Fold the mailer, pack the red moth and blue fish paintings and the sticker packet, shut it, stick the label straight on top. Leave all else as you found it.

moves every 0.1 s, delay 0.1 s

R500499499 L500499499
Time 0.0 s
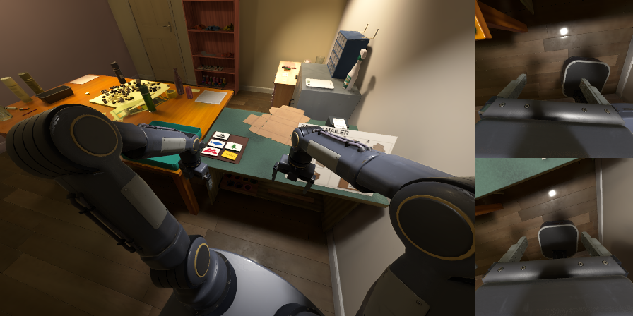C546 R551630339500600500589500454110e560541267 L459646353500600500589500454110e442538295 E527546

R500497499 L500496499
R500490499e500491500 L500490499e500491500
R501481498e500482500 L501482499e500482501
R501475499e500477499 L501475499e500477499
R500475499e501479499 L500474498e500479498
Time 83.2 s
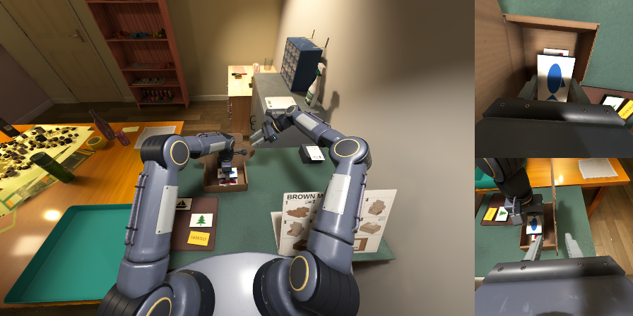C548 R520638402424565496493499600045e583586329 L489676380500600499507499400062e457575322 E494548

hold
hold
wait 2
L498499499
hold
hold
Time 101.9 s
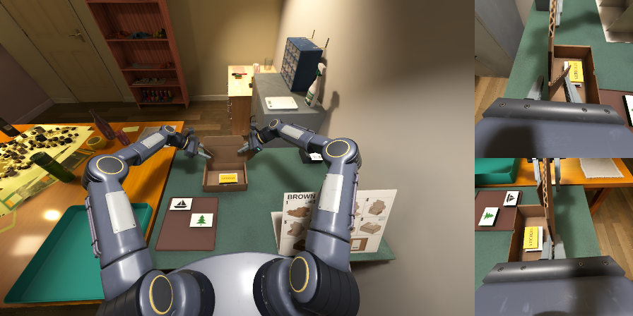C548 R503652400424564500495493600003e580589332 L466655397576564508504507400037e408592318 E494548

L500499499500500500495
R500500498 L499499500500499500495
L500499500500499500495
L500499499500500500495
L500499499500500500495
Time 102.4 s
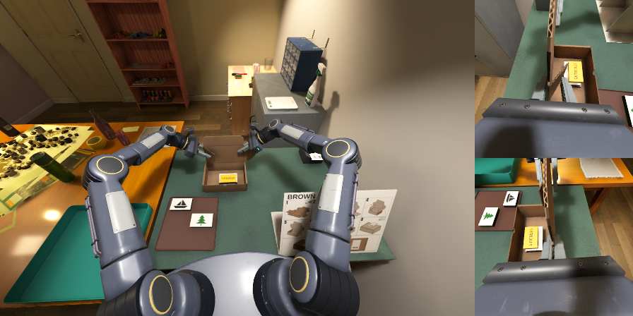C548 R503652400424564500495493600003e580589332 L466655397576564508505507400025e408592318 E494548

L500499499500500500495
L499499500501500500495
L500499500501500500495
L500499499500499500495
L500499499500499500495
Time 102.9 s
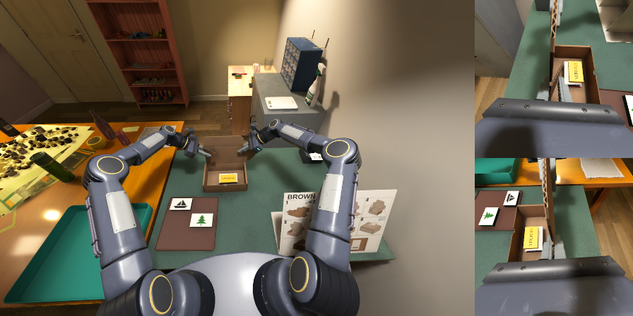C548 R503652400424565500494493600003e580589332 L466655397576564508504507400013e408592318 E494548

L500499499500500500496
L500499499500500500497
L500499499500500500497
hold
hold
hold
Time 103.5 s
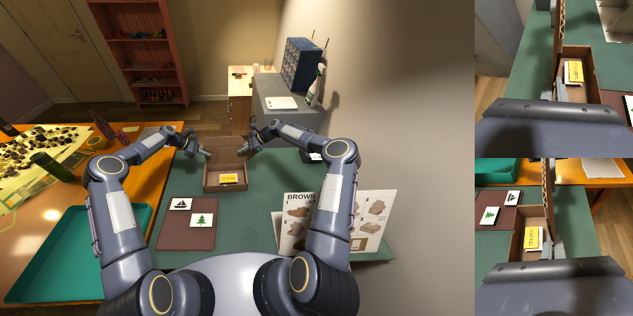C548 R503652400424565499493494600003e580590332 L465655397576564508505507400006e408592318 E494548

hold
hold
L499499499
hold
hold
R501500499500500500526
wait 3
R500499499
hold
hold
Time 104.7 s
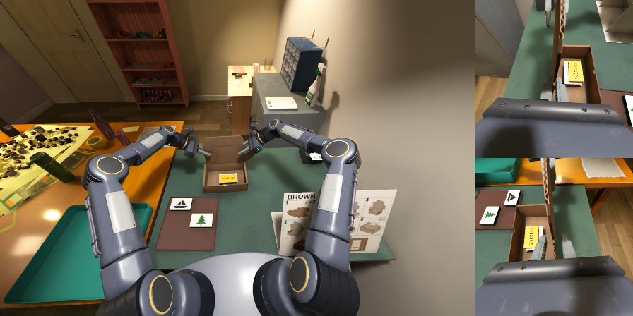C548 R503652400424565499493494600029e580590332 L465655397576564508505507400006e408592318 E494548

hold
R508500500
R522502501
R532503501
R535503501
R533503498
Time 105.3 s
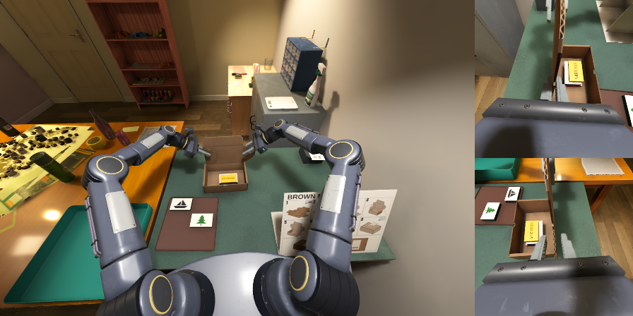C548 R511653400424565499493494600029e584591331 L465655397576564508505507400006e408592318 E494548

R530504494
R521503487
R508501480
R497500477501500497500
R492500477501501493500
